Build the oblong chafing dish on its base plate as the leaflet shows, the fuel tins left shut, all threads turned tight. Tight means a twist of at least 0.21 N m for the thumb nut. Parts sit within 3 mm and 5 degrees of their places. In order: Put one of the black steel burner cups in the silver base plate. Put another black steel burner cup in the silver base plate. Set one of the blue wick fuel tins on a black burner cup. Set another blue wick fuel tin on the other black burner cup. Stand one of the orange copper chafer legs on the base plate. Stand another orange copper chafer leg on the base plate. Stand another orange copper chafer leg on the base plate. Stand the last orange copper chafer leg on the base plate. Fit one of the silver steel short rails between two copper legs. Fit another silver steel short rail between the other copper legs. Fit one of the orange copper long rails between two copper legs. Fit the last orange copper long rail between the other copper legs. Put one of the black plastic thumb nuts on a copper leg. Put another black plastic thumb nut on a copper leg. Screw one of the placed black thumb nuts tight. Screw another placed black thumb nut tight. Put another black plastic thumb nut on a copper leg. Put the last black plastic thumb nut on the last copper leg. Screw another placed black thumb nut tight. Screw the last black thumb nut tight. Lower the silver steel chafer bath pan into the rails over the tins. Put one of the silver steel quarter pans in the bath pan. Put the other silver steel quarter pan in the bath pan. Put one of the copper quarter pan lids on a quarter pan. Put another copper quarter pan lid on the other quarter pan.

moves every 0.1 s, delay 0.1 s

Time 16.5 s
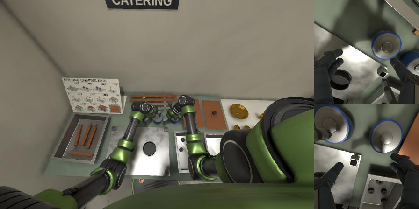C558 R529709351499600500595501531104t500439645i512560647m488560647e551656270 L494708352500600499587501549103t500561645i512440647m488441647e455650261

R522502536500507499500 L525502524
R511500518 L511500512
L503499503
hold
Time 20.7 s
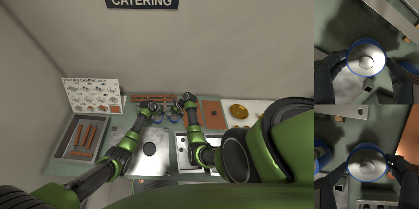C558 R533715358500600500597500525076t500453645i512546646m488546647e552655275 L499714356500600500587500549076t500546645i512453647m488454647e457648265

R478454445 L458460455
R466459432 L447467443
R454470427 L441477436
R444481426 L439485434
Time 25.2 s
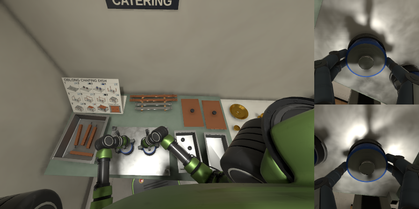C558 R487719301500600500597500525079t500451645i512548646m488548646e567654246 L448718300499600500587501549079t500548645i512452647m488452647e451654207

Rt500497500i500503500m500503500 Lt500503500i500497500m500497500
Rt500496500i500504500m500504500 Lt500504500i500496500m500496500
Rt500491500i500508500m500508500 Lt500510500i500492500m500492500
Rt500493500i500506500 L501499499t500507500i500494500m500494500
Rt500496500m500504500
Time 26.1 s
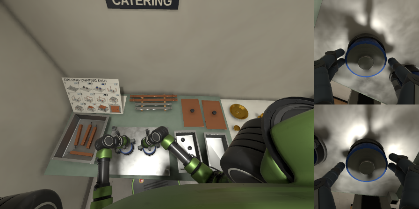C558 R487717300500600500597500525096t500443645i512556646m488556647e567654246 L448717300499600500587501549095t500557645i512444647m488444647e451654207

R500475499 L500475499
L500484499
hold
R500497500
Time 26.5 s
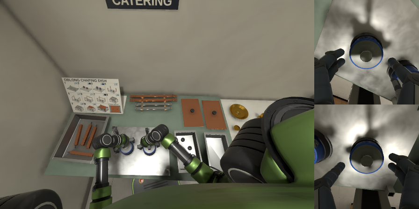C558 R487711300500600500597500525096t500443645i512556646m488556647e567654246 L448711300499600500587501549095t500557645i512444647m488444647e451654207

hold
hold
hold
R495491508498502500500t500505500i500495500m500496500 L492484497500497500500
R488483517495506500500t500513500i500487500m500488500 L482467495500492499500
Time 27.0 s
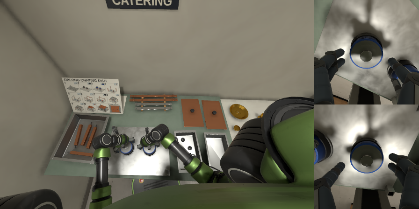C558 R487710301500600500597500525094t500444645i512555646m488555647e567654246 L447710300499600500587501550095t500557645i512444647m488444647e451654207

R475475531489512502500t500513500m500488500 L467449491500486499500
R463473541484518505500t500513500i500487500m500488500 L458439489500481499500
R458474544482519508500t500513500i500488500m500488500 L455439488499480500500
R460479540484517509500t500512500i500488500m500488500 L460447488499483501500
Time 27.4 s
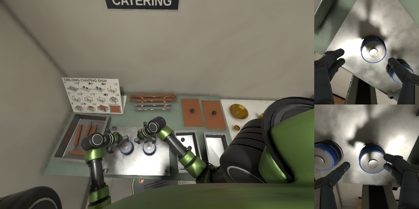C558 R477703312495599485599506508064t500460645i512540646m488541647e554657258 L436692297501600501576499565096t500557645i512444647m488444647e456653208

R472486527489511507500t500512500i500488500m500488500 L472464491499489502500
Rt500512500i500488500m500488500
Rt500504500i500497500m500496500
Rt500505499i500496499m500496499
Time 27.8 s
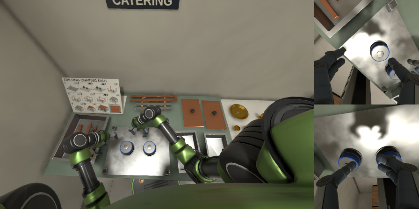C558 R469699318488596476599512498038t500473645i512527646m488528647e549656264 L429683294499600500570501572096t500557645i512444647m488444647e457654210

Rt500503500i500497500m500497500
Ri500496500m500495500
Rt500502501i500496501
Rt500504499i500497499m500497499
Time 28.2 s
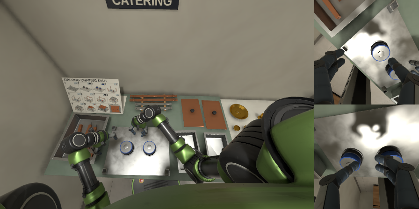C558 R469699318487596476599512498032t500475645i512525646m488525646e548656265 L429683294499600500570501572096t500557645i512444647m488444647e457654210

Rt500512497i500491498m500492498 L501499500
Rt500500501i500499500m500499500
Rt500497501i500501501
hold
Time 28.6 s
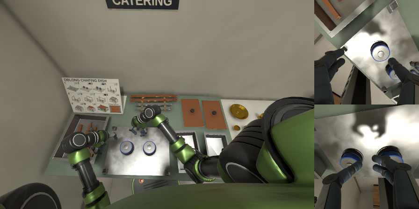C558 R469699318487596476599512498024t500479645i512520646m488521646e548656264 L429683294499600500570501572096t500557645i512444647m488444647e457654210

hold
hold
hold
B500503500
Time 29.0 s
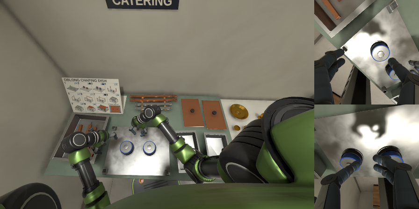C558 R469699318487596476599512498028t500477645i512522647m488522646e548656264 L429683295499600499570501572096t500557645i512444647m488444647e457654210

B501510500
B502520499
B503531499
B504541499
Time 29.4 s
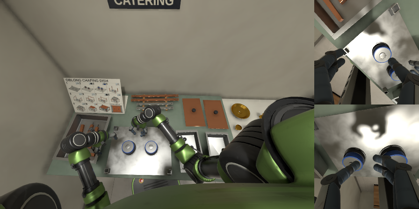C558 R468699318487596476599513498028t500477645i512522647m488522646e546656264 L428683294498600499570502572096t500557645i512444647m488444647e454654210

B505550499
B506555499
B506559499
B506561498
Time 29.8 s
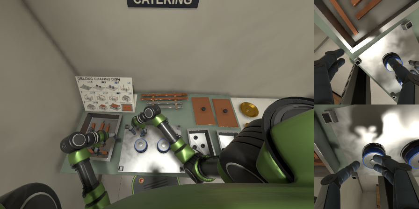C558 R469699318487596476599512498028t500477645i512522647m488522646e549656265 L429683295499600500570501572096t500557645i512444647m488444647e457654210

B506561498
B506559499
B506555499
B505550498
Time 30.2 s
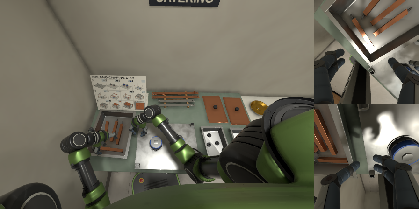C558 R470699318488596476599512498028t500477645i512522647m488522646e552656265 L429683295499600500570501572096t500557645i512444647m488444647e460654211

B504543499
B503534499
B503523499
B502513500
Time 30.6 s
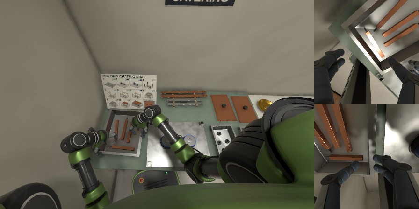C558 R471699318488596476599512498028t500477645i512522647m488522646e551656265 L430683295499600500570501572096t500557645i512444647m488444647e459654211

hold
hold
hold
R500499499
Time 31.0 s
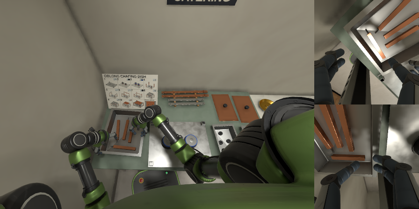C558 R469699318487596476599513498028t500477645i512522647m488522646e548656264 L429683294499600499570501572096t500557645i512444647m488444647e456654210

hold
hold
hold
hold
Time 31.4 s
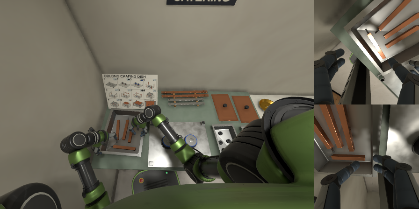C558 R469699318487596476599512498028t500477645i512522647m488522646e549656265 L429683295499600499570501572096t500557645i512444647m488444647e457654210

hold
R492501508 Lt500496500i500503500m500503500
R481503519500501500500 Lt500487500i500512500m500512500
R468505531 Lt500487500
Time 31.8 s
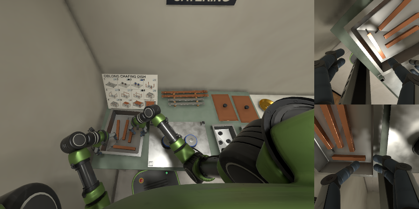C558 R467700320487596476599512497028t500477645i512522647m488522646e546656267 L429683295499600500570501572088t500553645i512447647m488448647e456654210

R461506539500502500500 Lt500487500i500512500m500512500
R460506539 Lt500488500i500512500m500512500
R466505534501502500500 Lt500488500i500512500m500512500
R477503522 Lt500488500i500512500m500512500
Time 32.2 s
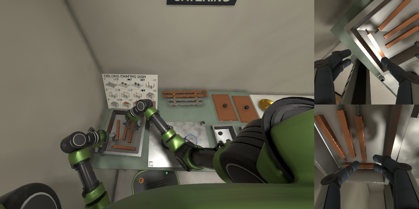C558 R453702333487596476599512495028t500477645i512522647m488522646e536653279 L429683294499600499570501572054t500535645i512464647m488464647e457654210

R489501511 Lt500488500i500512500m500512500
Lt500490500i500512500m500512500
Lt500495499i500504499m500504499
Lt500498500i500503500m500503500
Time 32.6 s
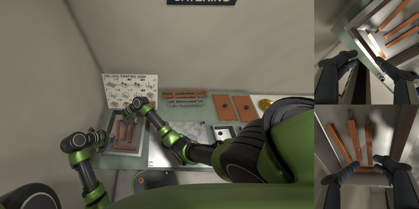C558 R451702335487596477599512495028t500477645i512522647m488522646e533652282 L429683294499600500570501572033t500525645i512475647m488475647e457654210

Lt500496499i500503499m500503499
R501507500 Lt500499500i500503500m500503500
R501520500 Lt500495499i500504499m500504499
R501535500 Lt500501501i500501501m500501501
R501546499500500501500 Lt500496499i500503499m500503499
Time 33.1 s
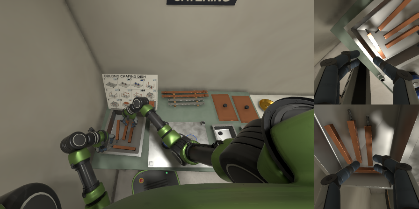C558 R451708335487596477599512495028t500477645i512522647m488522646e533652282 L429683294499600500570501572026t500521645i512478646m488478646e457654210

R501548499 Lt500502501i500499501m500499501
R501543499
R501533500
R500523500
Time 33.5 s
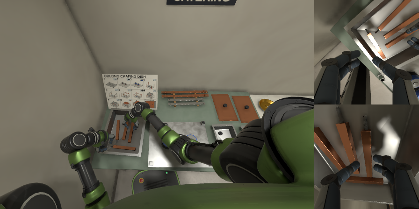C558 R451722335486596476599513495028t500477645i512522647m488522646e531651284 L429683294499600500570501572028t500523645i512477647m488478647e457654210

R501515499
hold
hold
hold
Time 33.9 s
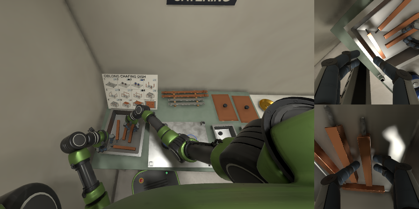C558 R451726335486596476599513495028t500477645i512522647m488522646e531651284 L429683294499600500570501572029t500523645i512477647m488477647e457654210

hold
Rt500508500i500495500m500493500
Rt500510500m500490500
Rt500505500i500495500m500494500
Rt500499500i500495500m500495500
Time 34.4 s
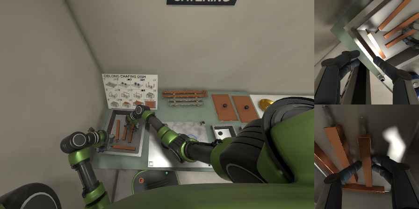C558 R451726335486596477599513495018t500482646i512518647m488517647e531651284 L429683294499600500570501572029t500523645i512477647m488477647e457654210

Rt500506498i500496499m500496499
Rt500517493i500490496m500489496
Rt500526488i500484493m500483493
Rt500527486i500481492m500481491
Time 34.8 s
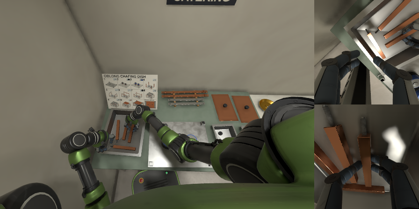C558 R451726335486596477599513495015t500485645i512517646m488516647e531651284 L429683294499600500570501572029t500523645i512477647m488477647e457654210

R500492499t500525487i500480491m500480490
R500479499t500524488m500479490
R500465499
R501455499
